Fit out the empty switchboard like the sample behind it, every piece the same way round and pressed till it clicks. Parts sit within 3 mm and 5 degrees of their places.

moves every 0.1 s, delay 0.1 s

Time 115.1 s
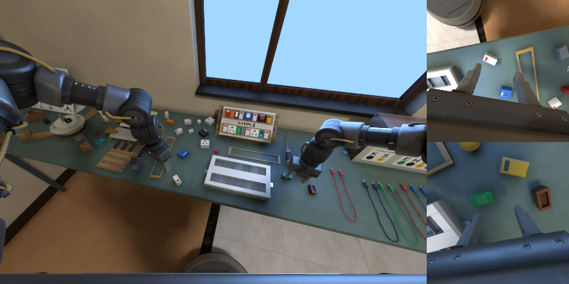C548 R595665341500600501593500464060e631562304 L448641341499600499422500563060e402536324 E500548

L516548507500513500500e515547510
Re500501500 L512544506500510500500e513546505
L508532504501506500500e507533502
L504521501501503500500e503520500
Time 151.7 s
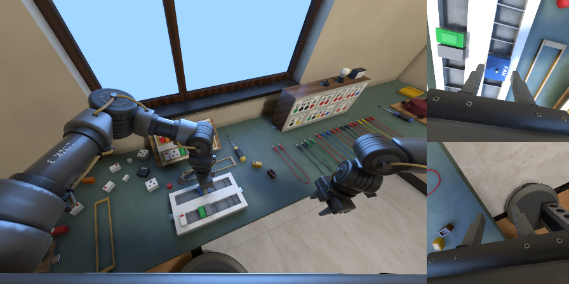C548 R597649304500600500511500401050e647553284 L489659328498600499464500593050e437562331 E500548

L443496503500511500500
L431498505500514499500
L422500505500515499500
L420500504500515500500e426491478
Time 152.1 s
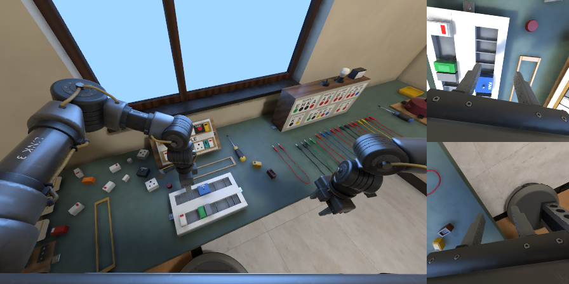C548 R597649304500600500511500401050e647552284 L466654329498600500479500598060e410555328 E500548

L419500505500516500500e429489473
L420500505500516500500e431490468
L420501505500516500500e436493463
L419500505500516500500e440494459
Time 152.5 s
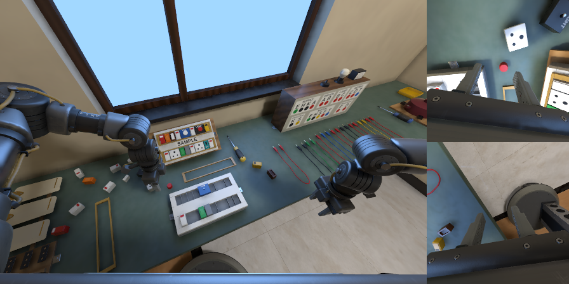C548 R597650304500600500511500401050e647553285 L439655331499600500497500600060e390553320 E500548

L420500505500516500500e444497456
L420500505500516499500e449503453
L422503505500515500500
L424508505500515500500
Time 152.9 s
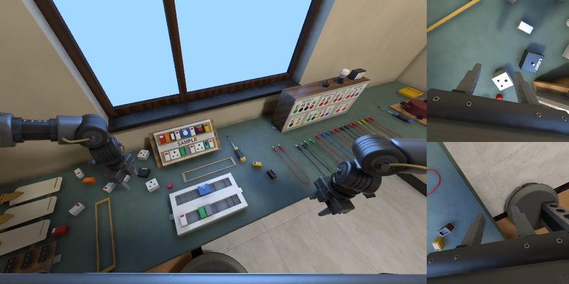C548 R597650304500600500511500401050e647553285 L408655333500600500519500598060e368552303 E500548

L436517504500513500500e479513473
L448525503500511500500
L467523502500507500500
L482516502501504501500
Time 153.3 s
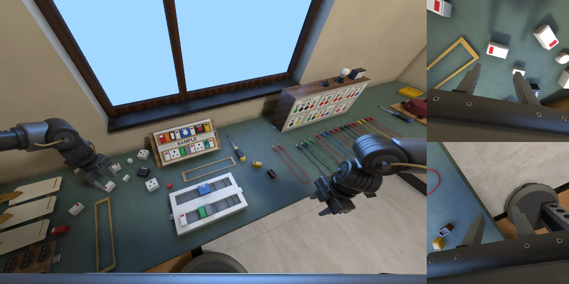C548 R597649304500600500511500401050e648553285 L382660334500600499535500594060e358556291 E500548

hold
hold
L501499500500500500500
L500500500
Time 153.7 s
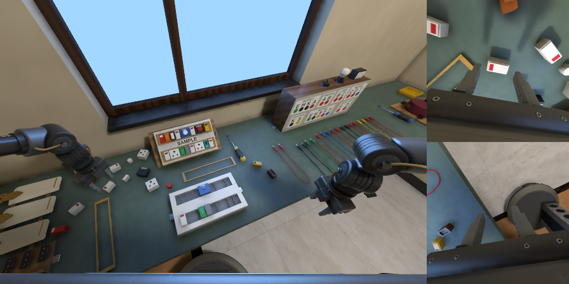C548 R597649304500600500511500401050e647553284 L377664335500600500538500592060e357558290 E500548

hold
hold
hold
hold
L502500500
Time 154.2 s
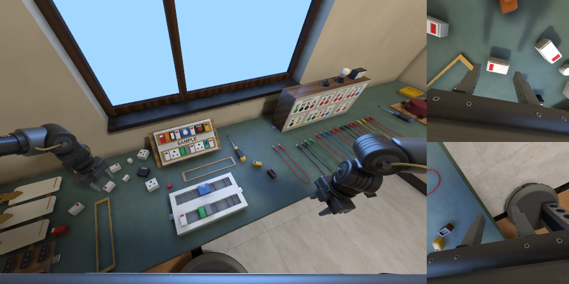C548 R597649304500600500511500401050e647553284 L377664335500600500538500592060e358558290 E500548

hold
hold
hold
L500505499
L500512499500499500500
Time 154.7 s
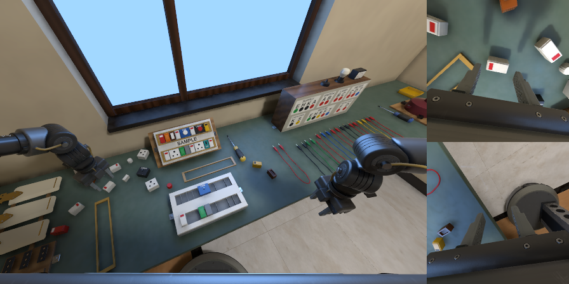C548 R597649304500600500511500401050e647553284 L378664335500600500538500592060e358558290 E500548

L500517499
L500518499
L500513499
L500508499500500500479
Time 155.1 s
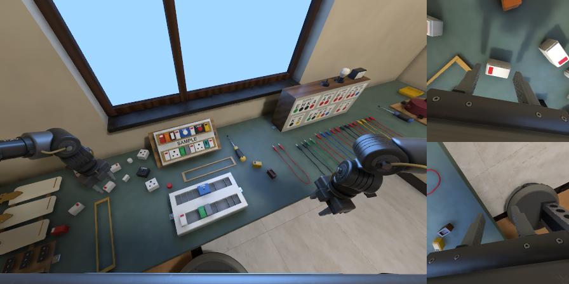C548 R597649304500600500511500401050e647553284 L378670335500600500538500593060e359561291 E500548

hold
hold
hold
L500499500
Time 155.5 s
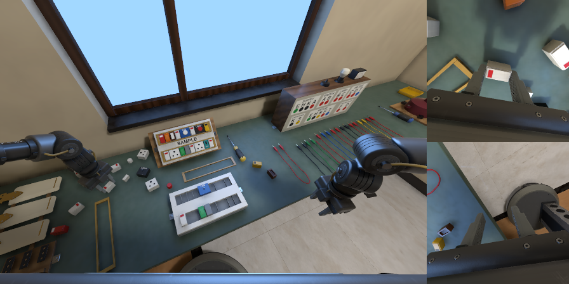C548 R597649304500600500511500401050e647553284 L378672334500600500538500593043e359562292 E500548

L501494500
L502487500500501500500
L509474498500504500500
L519465495500509500500
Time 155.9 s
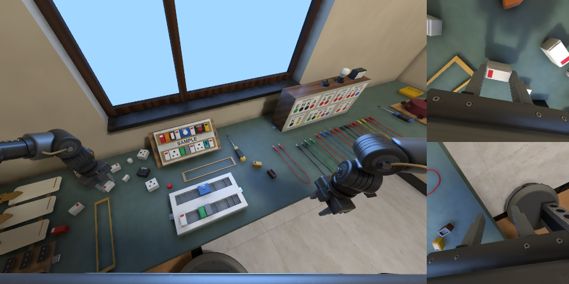C548 R597649304500600500511500401050e648553284 L378669334500600500538500592043e359561291 E500548

L537465491500517500500
L554472487500525500500e508484512
L567484484500531500500e519489526
L574494483499535500500
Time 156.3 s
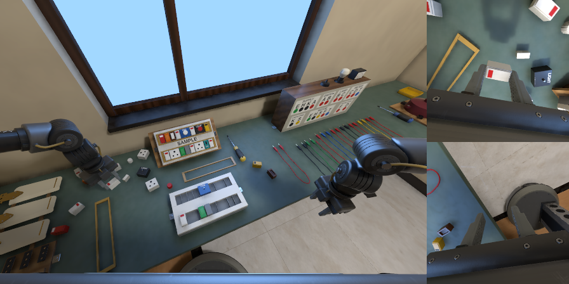C548 R597649304500600500511500401050e648553285 L394657331500600501560500580043e359555292 E500548

L577500483499536500500
L578500484499537499500
L577500485500536499500
L579500486500536499500e562505545
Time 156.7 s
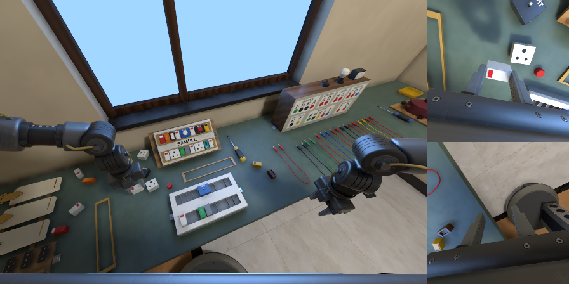C548 R597649304500600500511500401050e647553285 L427656323500600500593500537043e377556311 E500548

L578500488500535500500e571502544
L579500490500536500500e577502539
L579500491500536500500e580503532
L579499492500536499500
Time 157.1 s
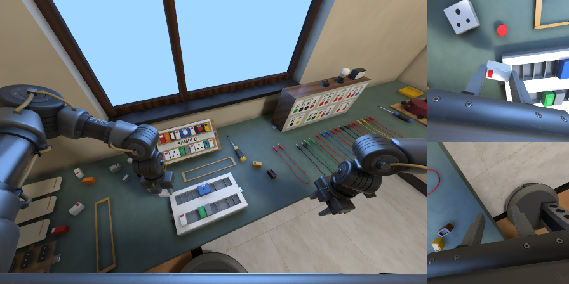C548 R597649304500600500511500401050e647553284 L454657320499600500600501495043e398557323 E500548

L578500494500536499500
L579499496500536499500
L578500497500536500500
L578500498500535500500e579498497
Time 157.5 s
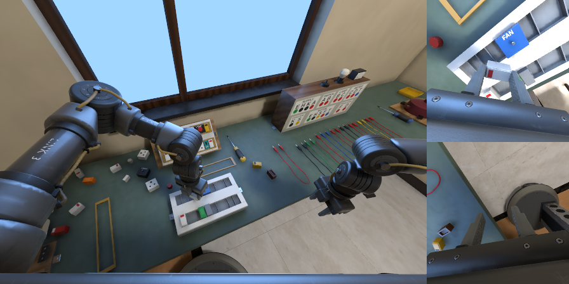C548 R597650304500600500511500401050e647553285 L485657318500600500586500449043e429558331 E500548

L577500500500535500500e576495491
L575499501500534499500
L564499500500530499500
L551499500501523499500
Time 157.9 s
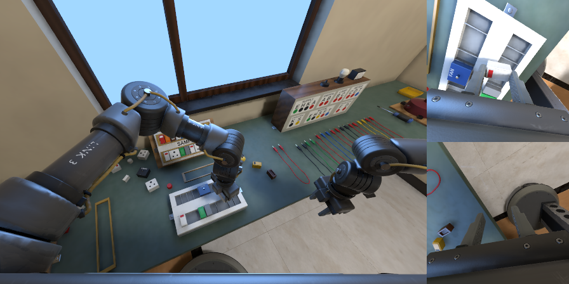C548 R597650304500600500511500401050e647553285 L514657318499600499554500416043e459557328 E500548

L531500501501515499500
L516500501501508499500
hold
hold
